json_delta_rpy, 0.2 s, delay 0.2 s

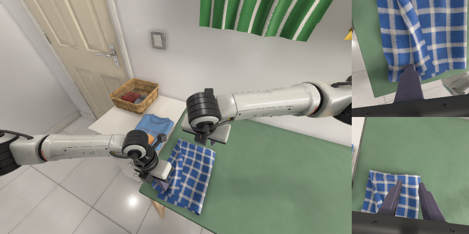R 440 -118 931, 35 -25 -90, -44 -90 8, 38. L 316 44 798, -11 -24 -96, -39 -88 26, 0. Base. Head 0 45. Camera 151 0 1342, 71 0 -71, 0 -100 0

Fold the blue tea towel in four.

{"left": {"position": {"x": -0.1, "y": -4.2, "z": 8.1}}}
